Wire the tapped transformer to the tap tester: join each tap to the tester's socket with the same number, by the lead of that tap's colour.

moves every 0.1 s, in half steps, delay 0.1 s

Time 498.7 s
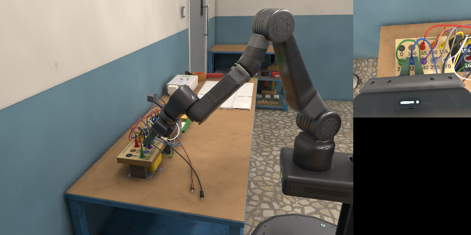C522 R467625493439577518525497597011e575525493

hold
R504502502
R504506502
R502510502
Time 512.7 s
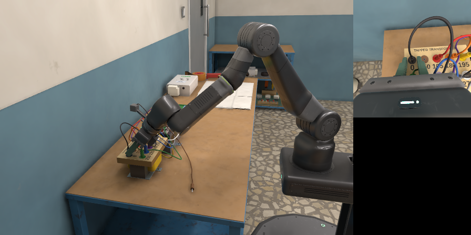C522 R453631488438577518525498597026e563534489

R520470496
R537452491
R553442488498502500500
R563442486493506495500
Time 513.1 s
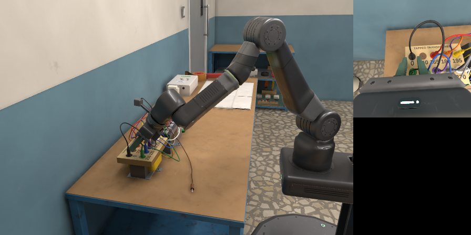C522 R458624486438577518525498597026e568530489

R565450488487512490497
R564470494476518483500
R560486499469524478500
R556498499465528474500
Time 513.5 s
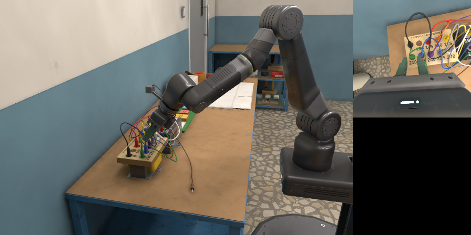C522 R472616484447584513535508593024e580522491

R553506502460532473500
R551512504460532473500
R549512504460530473500
R549514504460530473500
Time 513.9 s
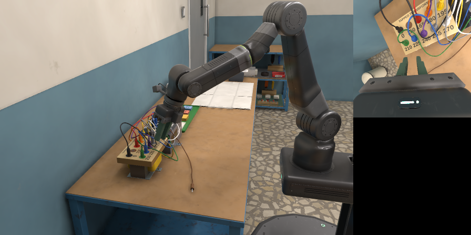C522 R483618484466594497558523578023e584520495

R547516506460530473500
R545520505462530470500
R543520503462530470500
R541522503460532473500
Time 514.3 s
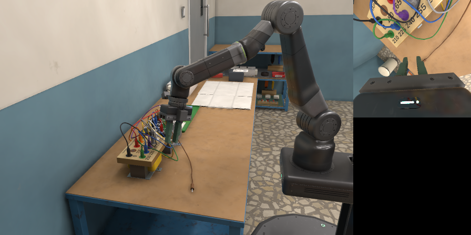C522 R492622485483595475579528554023e583519500

R541522503460532473500
R538524501460530473500
R536526500460530473500
R532526500460530473500
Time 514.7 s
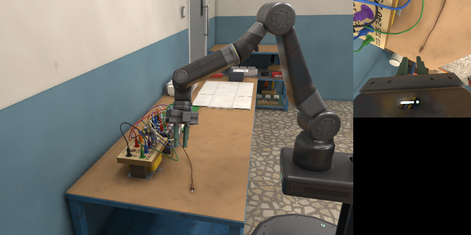C522 R500627485493587450594522526023e580520506

R530528498463530474500
R528532495465528476500
R527538491467524478500
R523544489476518483500
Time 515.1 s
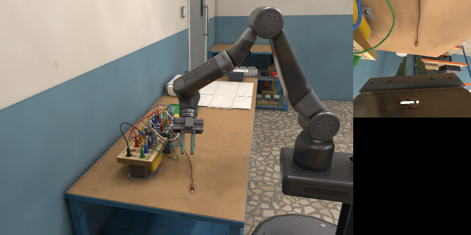C522 R506634484495571430600507500023e574524512

R519546488485512490500
R513538488
R509526491
R505512493
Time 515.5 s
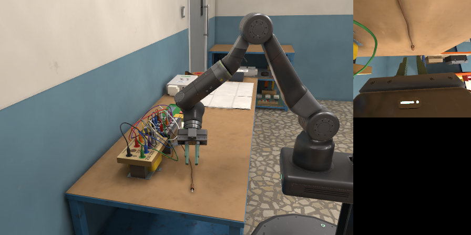C522 R509643482494564423600500492023e567528514

hold
R500498500500500500500
hold
hold
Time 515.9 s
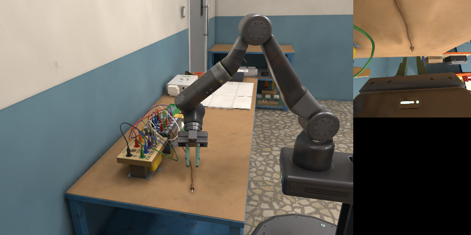C522 R510644481494564423600500493023e566529514

hold
R501504488
R501512472500498500500
R500524454
R500536448500496500500
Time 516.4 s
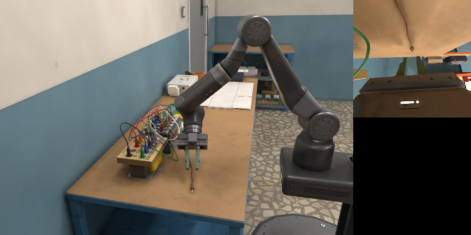C522 R509645478495564423600500493023e565530513

R499542456
R498542470
R500532486
R502520496
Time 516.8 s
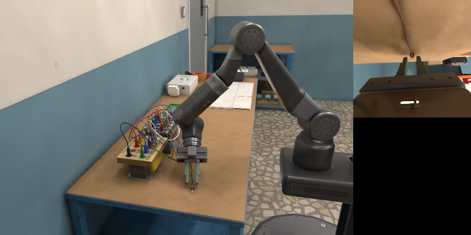C522 R509655468496564423600500495023e559535508

R502508500
R502502500
hold
R502502500502500500477
hold
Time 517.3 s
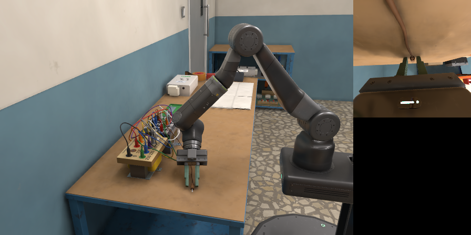C522 R509657468496564423600500495023e557537507

R502502500500500500500
hold
hold
hold
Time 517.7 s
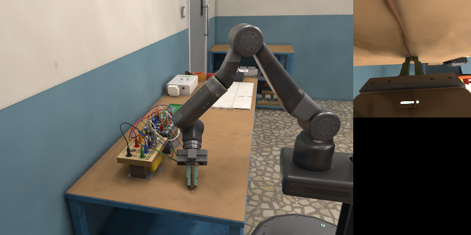C522 R509657468496564423600500495011e557537507

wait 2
R500484500504498502500
R494462501507496505500
R488434503516488512500
R483418508524480517500
R477414513533474524500
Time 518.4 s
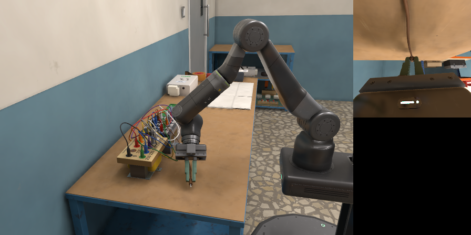C522 R508652468496567426600503497011e563532506

R472420517538470528500
R466422520540468529500
R462426521542468531500
R458428523542468531500
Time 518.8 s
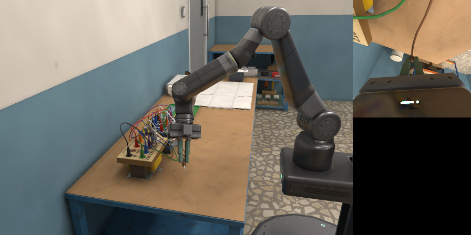C522 R501632472495585447595520524011e576523502

R455430526540468529500
R449432528540468529500
R443434531540470531500
R437438532540468531500
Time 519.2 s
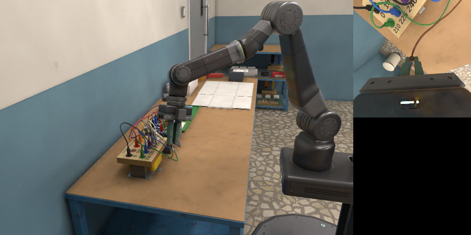C522 R491617477485595472580528553011e583519498

R434442534542468531500
R432450536542468529500
R428456539540470531500
R422468542540468531500
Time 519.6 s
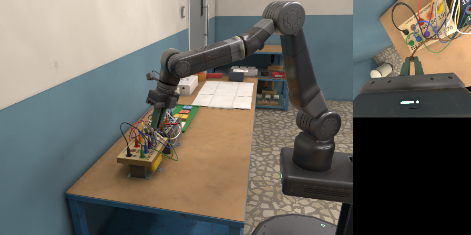C522 R476604484467594496558523578011e583520496

R420482542540468531500
R424508539538472528500
R432534536531476524500
R449560528522482517500
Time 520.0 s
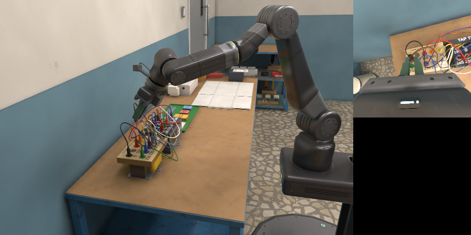C522 R459601493447584512534508594011e577523495

R468576522511490511500
R487574512
R501564506
R510550501500500500500
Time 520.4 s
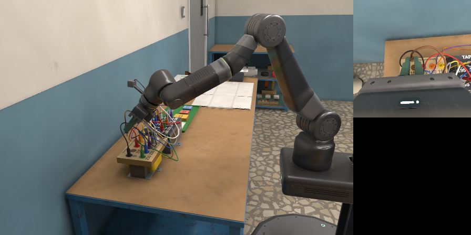C522 R451615497438577516525500597011e568529494

R514538500
R516524498
R518516498
R516510496
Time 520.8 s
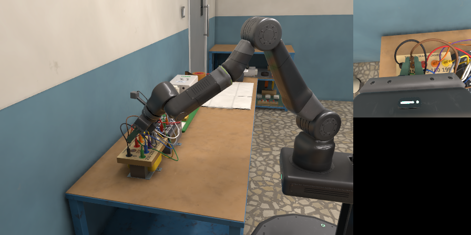C522 R453624497438577516525500597011e566530494

R512504499
hold
R504500502
hold
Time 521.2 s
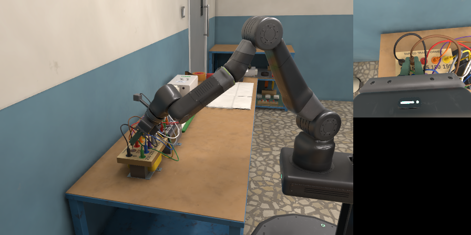C522 R455625496439577516525500597011e567530494

hold
hold
R502500502500500502500
R502504500
R502510500500500502500
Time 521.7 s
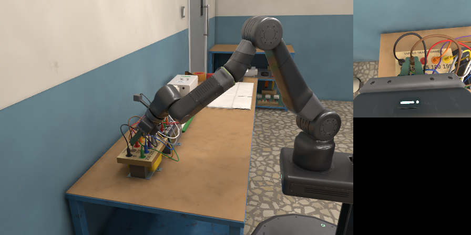C522 R455626497438577516525500597011e567530494

R504512502
R504512502
R502510502
R502506500
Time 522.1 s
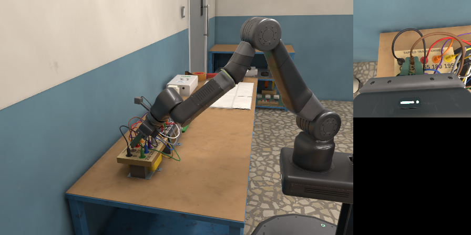C522 R455628497438576517525500597011e566531494

R502504500
hold
hold
R502514500
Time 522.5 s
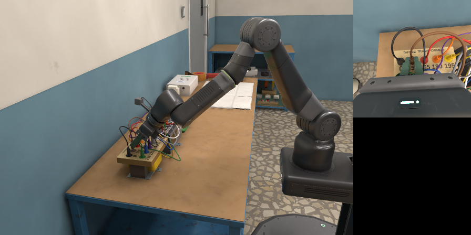C522 R455629497437576517525500597011e565531494

R502524500
R502530500
R502534500
R502532500
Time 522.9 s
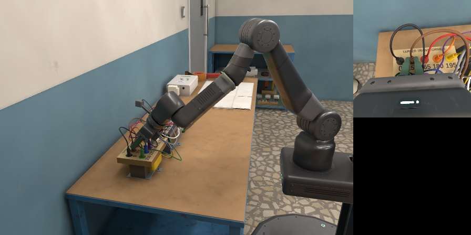C522 R455631497437575517525500597011e564532494

R502522500
R502510500
R502496500
R502492500
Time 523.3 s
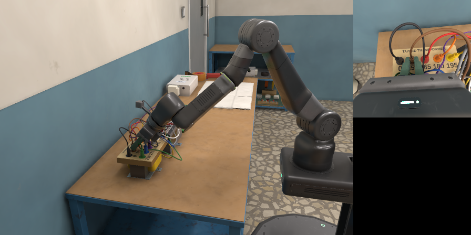C522 R455632497437576517525500597011e564532494

hold
hold
R504496502
hold
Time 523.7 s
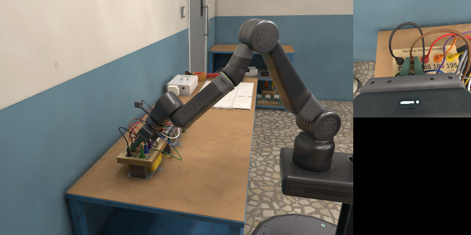C522 R455632497438577516525500597011e564532494

hold
hold
R504496502500500500515
hold
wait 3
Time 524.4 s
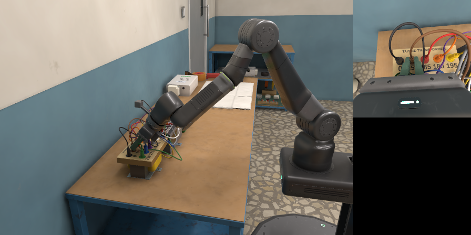C522 R455632497438577516525500597011e564532494

hold
hold
R502500500
hold
hold
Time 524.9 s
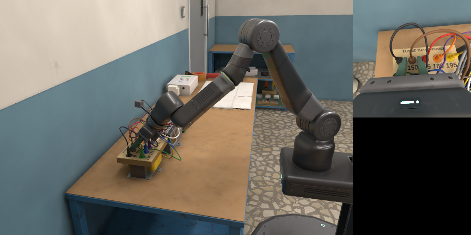C522 R455631497438577516525500597026e564532494

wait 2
R510486499
R522470495
R539450491
R555436491
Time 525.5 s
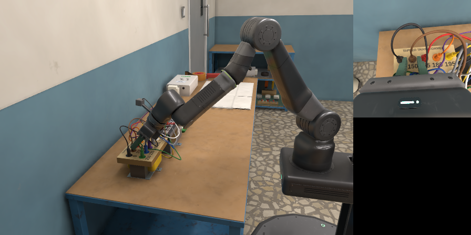C522 R457629496438577516525500597026e567530494

R570430494
R581432502500500498500
R591438521497500494500
R597444539497500490500
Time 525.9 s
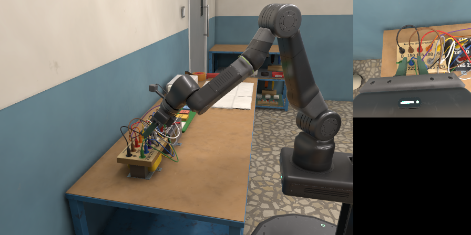C522 R471615495438577516525500597026e583520496

R597448555499500490500
R595452565499500490500
R589454572497500490500
R581454571497500492500
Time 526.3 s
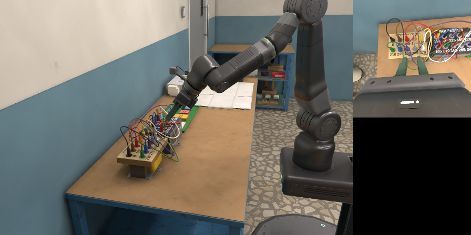C522 R491604505443581515525500597026e604511503

R566454563499500494500
R551456552
R531466537500502496500
R517476520
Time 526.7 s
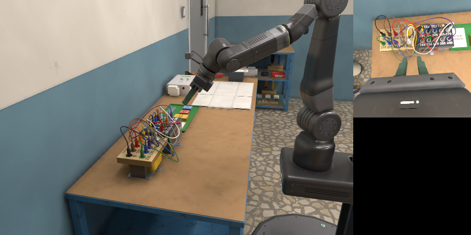C522 R506594518446583513524500597026e621508509

R507488509
hold
hold
hold
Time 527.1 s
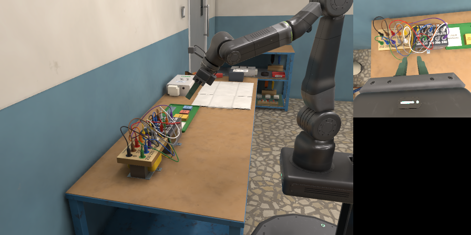C522 R508591521447584513525500597026e625508509

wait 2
R500500500
hold
R498500500
hold
R500500500
R502500500
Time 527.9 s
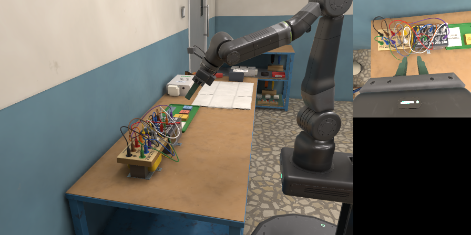C522 R508591521447584513525500597026e624508509

hold
hold
hold
hold
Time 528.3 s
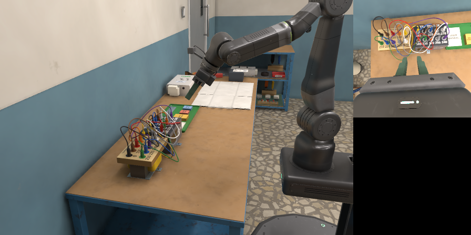C522 R508591521447584513525500597026e624508509

hold
hold
hold
hold
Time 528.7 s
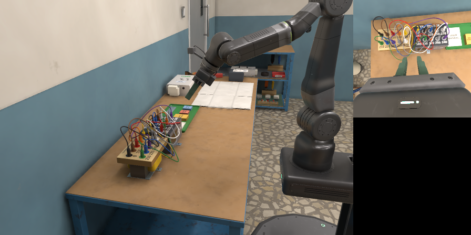C522 R508591521447584513525500597026e624508509

done
